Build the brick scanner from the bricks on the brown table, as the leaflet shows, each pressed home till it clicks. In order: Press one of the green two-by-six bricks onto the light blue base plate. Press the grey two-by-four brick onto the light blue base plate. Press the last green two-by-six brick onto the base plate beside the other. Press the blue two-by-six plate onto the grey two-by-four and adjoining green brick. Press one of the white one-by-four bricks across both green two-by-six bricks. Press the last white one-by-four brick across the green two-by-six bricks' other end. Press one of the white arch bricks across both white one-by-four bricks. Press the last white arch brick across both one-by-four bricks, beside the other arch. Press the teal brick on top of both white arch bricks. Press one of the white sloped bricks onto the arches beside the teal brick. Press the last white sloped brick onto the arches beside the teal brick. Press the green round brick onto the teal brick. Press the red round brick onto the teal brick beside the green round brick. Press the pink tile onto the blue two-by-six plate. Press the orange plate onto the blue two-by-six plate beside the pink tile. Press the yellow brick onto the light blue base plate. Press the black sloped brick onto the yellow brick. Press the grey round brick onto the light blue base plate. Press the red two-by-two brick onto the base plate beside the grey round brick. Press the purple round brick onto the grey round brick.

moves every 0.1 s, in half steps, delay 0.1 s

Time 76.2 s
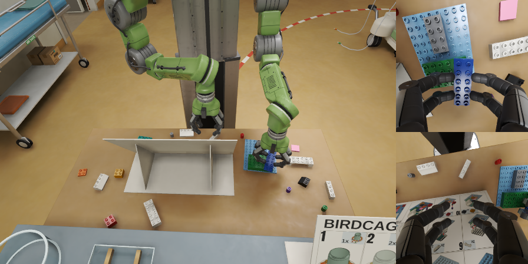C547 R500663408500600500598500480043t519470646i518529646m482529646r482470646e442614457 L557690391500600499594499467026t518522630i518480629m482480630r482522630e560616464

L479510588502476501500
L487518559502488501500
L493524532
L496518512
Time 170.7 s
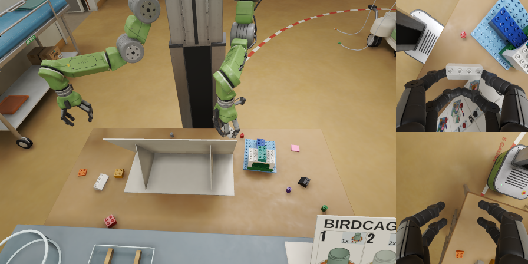C547 R356681450500600500596500528062t519461646i518539647m482539647r482462647e425617484 L520679418499600500542501409057t518540646i518467646m482494640r482505640e541615492

L572472421497580498500
L557478420498560499500
L544490430498536499500
L527504453500518497500
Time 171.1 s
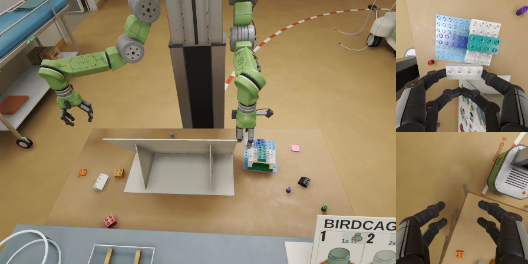C547 R356681450500600500596500528062t519461646i518539647m482539647r482462647e425617484 L535673403499600500489500401057t518540646i518467646m482494640r482505640e539613479

L513516477
L505512494
hold
hold
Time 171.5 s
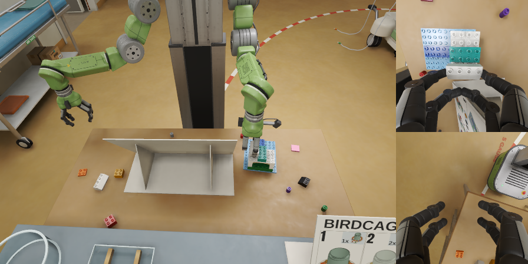C547 R356681450500600500596500528062t519461646i518539647m482539647r482462647e425617484 L539676396500600501482501402057t518540646i518467646m482494640r482505640e539613472

L502500501
hold
hold
hold
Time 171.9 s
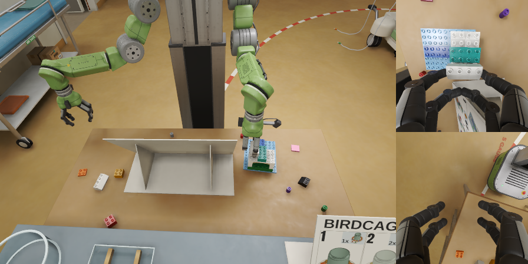C547 R356681450500600500596500528062t519461646i518539647m482539647r482462647e425617484 L539676396500600500482500402057t518540646i518467646m482494640r482505640e539613472

hold
hold
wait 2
L499502502497500500500
L496506502497500498500
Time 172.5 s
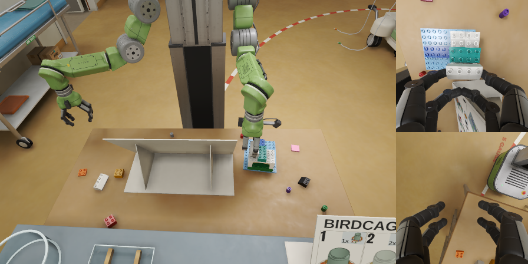C547 R356681450500600500596500528062t519461646i518539647m482539647r482462647e425617484 L539676396500600500482500402057t518540646i518467646m482494640r482505640e539613473

L496512502
L499514502
L502516501
L503516502
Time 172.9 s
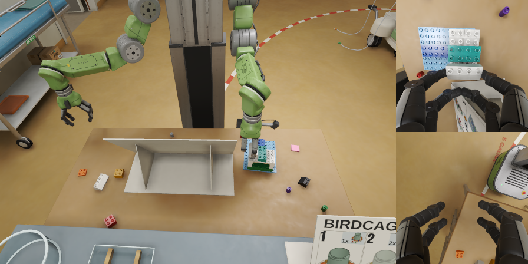C547 R356681450500600500596500528062t519461646i518539647m482539647r482462647e425617484 L538678396502600499482499402057t518540646i518467646m482494640r482505640e539614473

L503514502
L504510501
L504508501
L504506501
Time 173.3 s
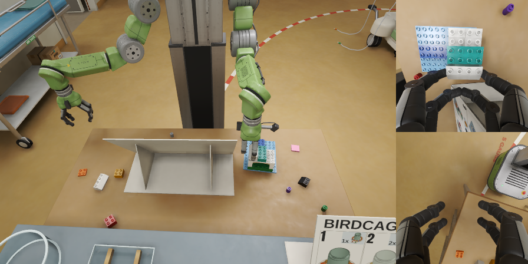C547 R356681450500600500596500528062t519461646i518539647m482539647r482462647e425617484 L538681396501600499482500402057t518540646i518467646m482494640r482505640e539614473

hold
L502502501
hold
L501500498
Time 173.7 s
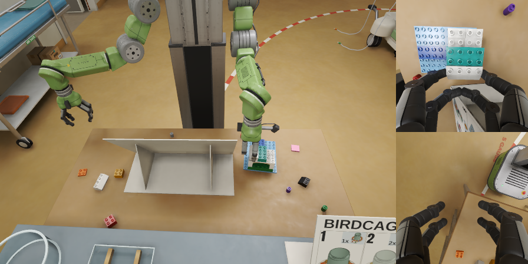C547 R356681450500600500596500528062t519461646i518539647m482539647r482462647e425617484 L539682396501600499482499402057t518540646i518467646m482494640r482505640e539614473

L502500501
L502500504
hold
L500502503
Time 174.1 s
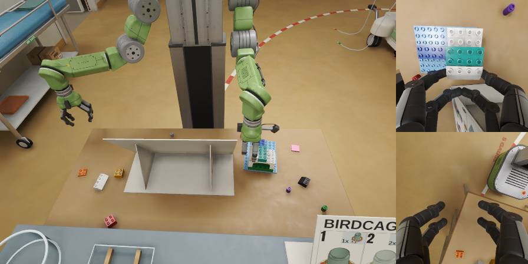C547 R356681450500600500596500528062t519461646i518539647m482539647r482462647e425617484 L539682395502600499482499402057t518540646i518467647m482494640r482505640e539614473

L502504501
L502506501
hold
hold
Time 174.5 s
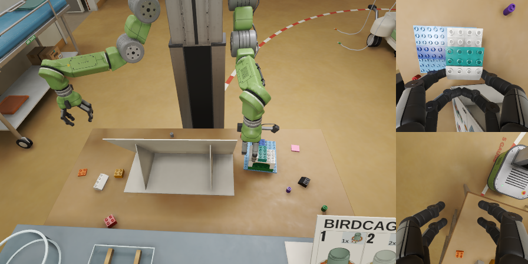C547 R356681450500600500596500528062t519461646i518539647m482539647r482462647e425617484 L539682395502600499482499402057t518540646i518467646m482494640r482505640e539614473

L502506501
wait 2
L500510503
L502516501
L502522501
L502526504
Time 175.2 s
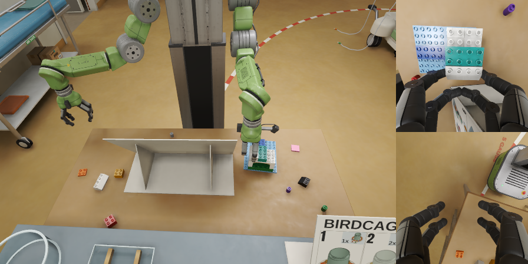C547 R356681451500600500596500528062t519461646i518539647m482539647r482462647e425617484 L539683395502600498482499402057t518539646i518466646m482494640r482505640e539615473

L502526504
L502520504
L502510504
L502500504
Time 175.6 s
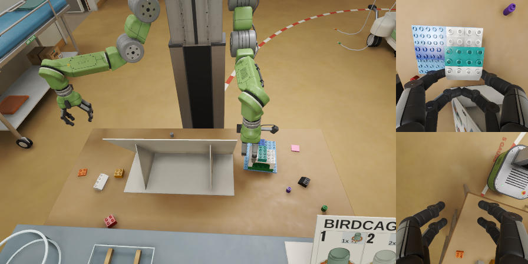C547 R356681451500600500596500528062t519461646i518539647m482539647r482462647e425617484 L539683395503600498482499402057t518539646i518466646m482494640r482505640e539615473

L502498504
hold
hold
hold
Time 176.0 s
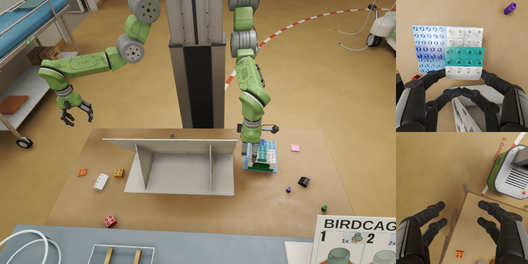C547 R356681450500600500596500528062t519461646i518539647m482539647r482462647e425617484 L539683395502600499482499402057t518539646i518466647m482494640r482505640e539615473

Lt500485498i500522495m500507497r500494497
L502498501t500499500i500500501m500501500r500499500
Lt500501500i500499500m500499500r500501500
Lt500501500i500499500m500498500r500501500
Lt500502500i500499500m500498500r500502500
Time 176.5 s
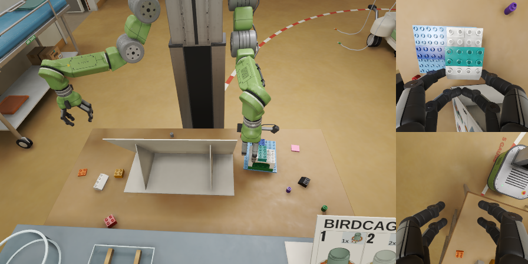C547 R356681450500600500596500528062t519461646i518539647m482539647r482462647e425617484 L539683396502600499482499402061t518541646i518464647m482493641r482507641e539615473

Lt500502500i500498500m500498500r500502500
Lt500508500i500492499m500484503r500516503
Lt500512500i500488499m500470505r500530505
Lt500516500i500484500m500462505r500538505
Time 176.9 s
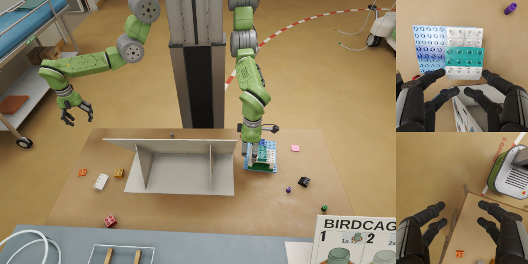C547 R356681450500600500596500528062t519461646i518539647m482539647r482462647e425617484 L539683396501600499482499402072t518547646i518459647m482483643r482516643e539615473

L502498501t500514500i500483500m500466502r500535502
L502496501t500510500i500489500m500478500r500523500
L502490501i500496500
L502472501t501500500m500495500
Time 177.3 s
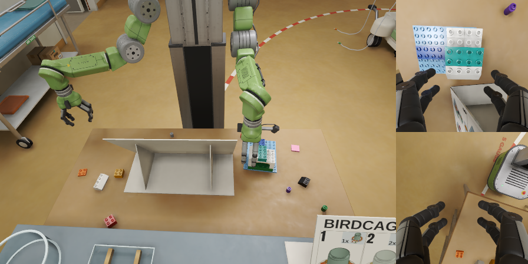C547 R356681450500600500596500528062t519461646i518539647m482539647r482462647e425617484 L539682396501600499482499402106t518564647i518442647m482445647r482555647e539615473

L509454505t500496500r500502500
L537448508t500495500
L568454517t500496500
L598474524
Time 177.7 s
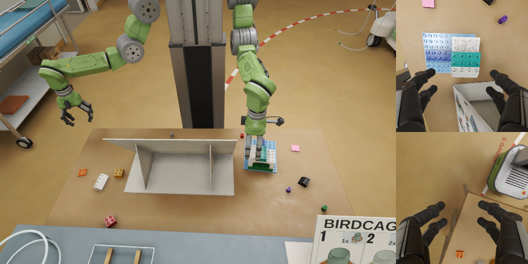C547 R356681450500600500596500528062t519461646i518539647m482539647r482462647e425617484 L544674397501600499482499402102t518560647i518442647m482442647r482558646e539613474

L619496530502500501500
L628512531
L629516530
L626518530
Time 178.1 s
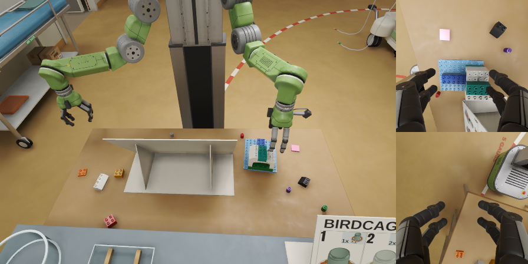C547 R356681450500600500596500528062t519461646i518539647m482539647r482462647e425617484 L568673403500600499482499402101t519558647i518442647m482442647r482558646e542612476

L621516531501500498500
L606516527
L585518521
L559520516
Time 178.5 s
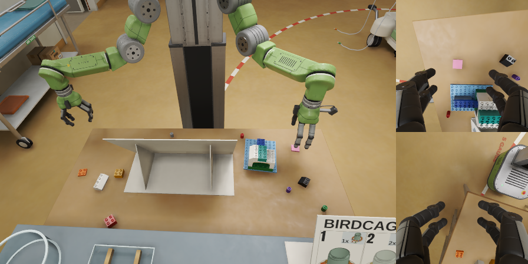C547 R356681450500600500596500528062t519461646i518539647m482539647r482462647e425617484 L591676408500600500482500402101t519558647i518442647m482442647r482558646e547612473

L535520510500500500500
L515514507
hold
hold
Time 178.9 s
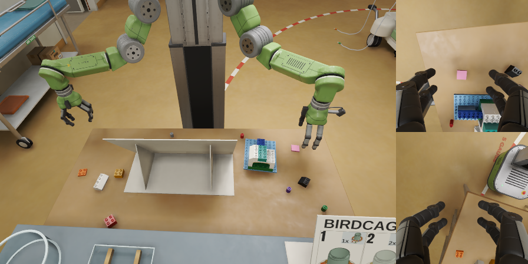C547 R356680450500600500596500528062t519461646i518539647m482539647r482462647e425617484 L597680410499600500482500402101t519558647i518442647m482442647r482558646e550612470

hold
hold
hold
L500500500
hold
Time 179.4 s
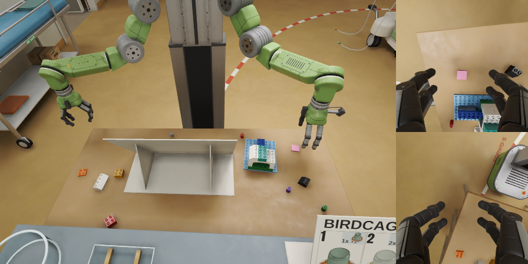C547 R356681450500600500596500528062t519461646i518539647m482539647r482462647e425617484 L597680410500600500482500402101t519558647i518442647m482442647r482558646e550612470

hold
hold
B503503501
B511510504
B522521509
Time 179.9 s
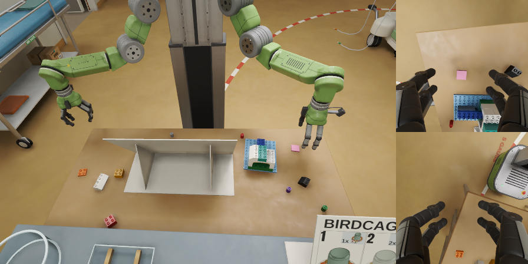C547 R356681450500600500596500528062t519461646i518539647m482539647r482462647e425617484 L597680410500600500482500402101t519558647i518442647m482442647r482558646e550612470

B533531513
B539538515
B542540516
B540538516
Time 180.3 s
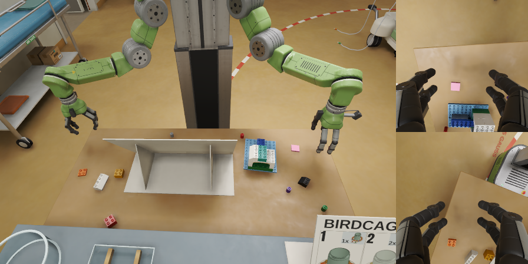C547 R368681433500600500595500531062t519461646i518539647m482539647r482462647e437617469 L611679401500600499485499401101t519558647i518442647m482442647r482558646e562612459

L496496505 B534532513
B524523509
B511511505
hold
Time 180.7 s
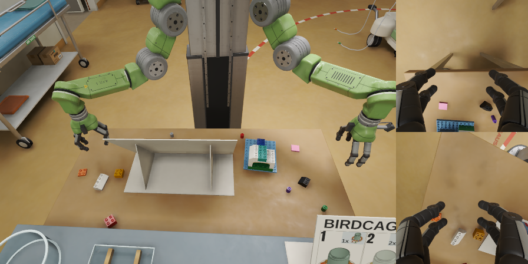C547 R386680412499600501594500534062t519461646i518539647m482539647r482462647e451617452 L629681389499600500489500401101t519558647i518442647m482442647r482558646e576612447

hold
hold
hold
hold
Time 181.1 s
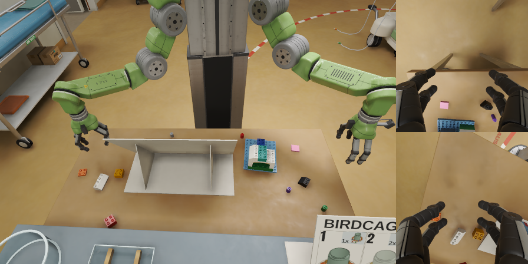C547 R384681413500600500594500535062t519461646i518539647m482539647r482462647e451617451 L628679391500600499489499401101t519558647i518442647m482442647r482558646e577612447

hold
hold
hold
hold
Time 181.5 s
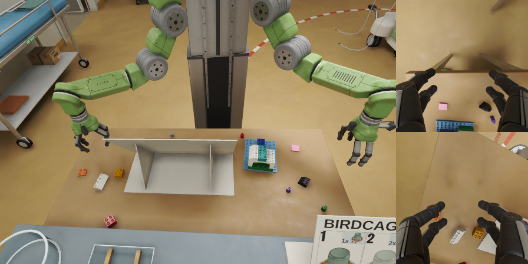C547 R386680411500600500594500535062t519461646i518539647m482539647r482462647e451617451 L629680389499600500489500401101t519558647i518442647m482442647r482558646e577612447

hold
R506504482500490500500t500496500i500504500m500504500r500496500
R514506463500476500500t500491500i500510500m500510500r500490500
R517508450500458500500t500486500i500515500m500515500r500485500
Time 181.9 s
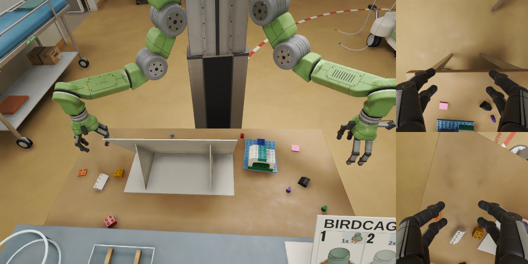C547 R386681411500600500593500537064t519460646i518539647m482539647r482461647e451617451 L629680390500600500489500401101t519558647i518442647m482442647r482558646e577612447

R519510444500444500500t500488500r500487500
R522512436500430500500t500493500
R523514432498422499500
R523514429498420499500
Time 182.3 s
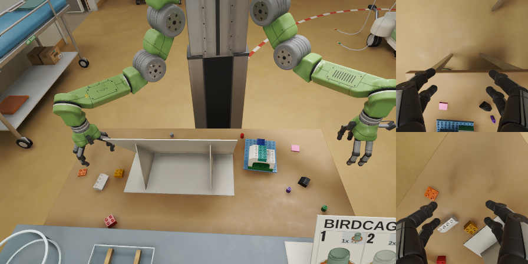C547 R390683399500600501572499569092t519446647i518553647m482553647r482446647e450616446 L629680389500600500489500401101t519558647i518442647m482442647r482558646e577612447

R521516430497422500500
R521516438497434500500
R518516448498448499500
R514518463498470499500
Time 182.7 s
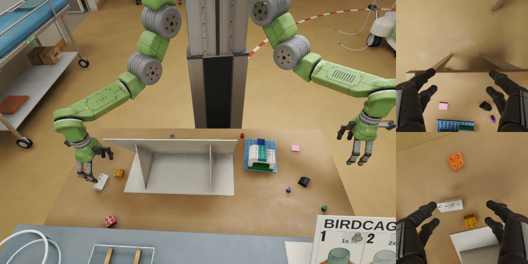C547 R394687384500600501526499597093t519445647i518554647m482554647r482445647e447614439 L629680390500600500489500401101t519558647i518442647m482442647r482558646e577612447

R508520476497488500500
R505512491
R501502498499500502500
R500498503500500500500
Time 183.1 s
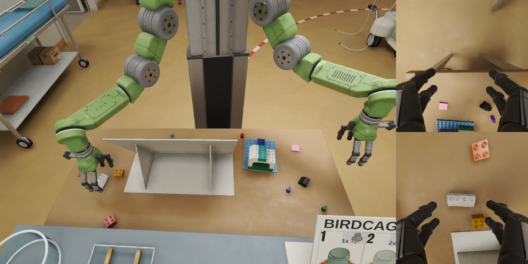C547 R396691378500600500512500599093t519445647i518554647m482554647r482445647e446614436 L629680390500600500489500401101t519558647i518442647m482442647r482558646e577612447

hold
hold
hold
R502520501t500508500i500495500m500495500r500505500
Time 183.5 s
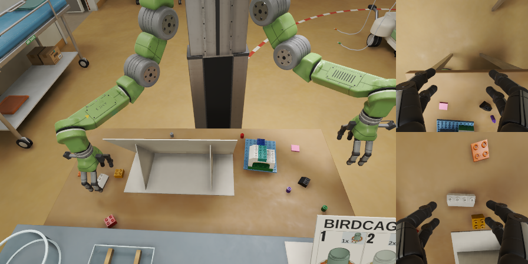C547 R396690378500600500512500599093t519445647i518554647m482554647r482445647e446614436 L629680390500600500489500401101t519558647i518442647m482442647r482558646e577612447

R503538500t500514500i500490500m500490500r500510500
R503540500i500489500m500489500r500511500
R500530500i500489500m500489500r500511500
R502516501t500503500i500489500m500489500r500512500
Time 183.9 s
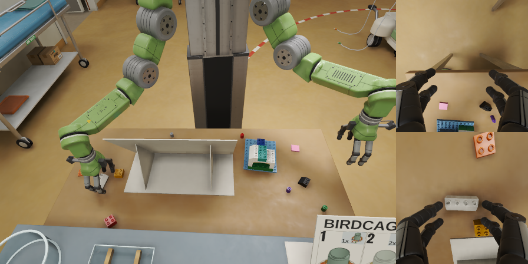C547 R397697378500600500512500599071t519458647i518544647m482544647r482455647e445614435 L629680390500600500489500401101t519558647i518442647m482442647r482558646e577612447

R500504503t500503500i500488500m500488500r500512500
Rt500506500i500488500m500488500r500512500
Rt500499500i500500499m500488500r500512500
Rm500487500r500512500
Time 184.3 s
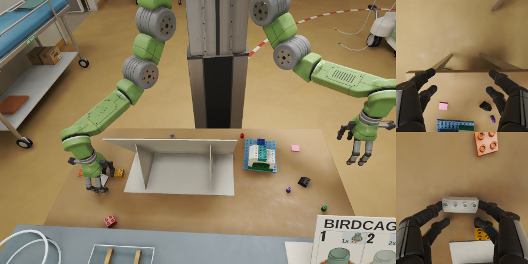C547 R397699378500600500512500599060t519459647i518535647m482531647r482469647e444614434 L629680390500600500489500401101t519558647i518442647m482442647r482558646e577612447

Rt500501500i500498500m500492500
Rt500511498i500484497m500490496r500510496
Rt500521496i500471493m500480491r500520491
Rt500527493i500463487m500473486r500527486
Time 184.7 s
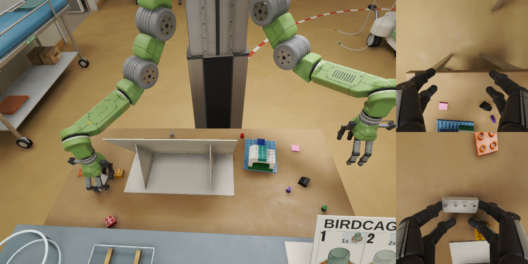C547 R397699378500600500512500599059t519460646i518535647m482517645r482482645e444614434 L629680390500600500489500401101t519558647i518442647m482442647r482558646e577612447

Rt500526494i500463487m500481490r500519490
R502496501t500529493i500460485m500487494r500513494
R502482497
R509464489
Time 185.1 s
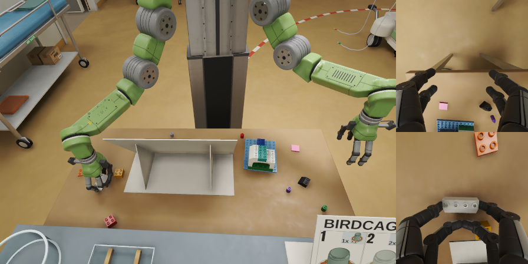C547 R397698378500600500512500599057t519461646i518534646m482505640r482494639e445614434 L629680390500600500489500401101t519558647i518442647m482442647r482558646e577612447

R523458464
R540464440
R557474417
R571480406
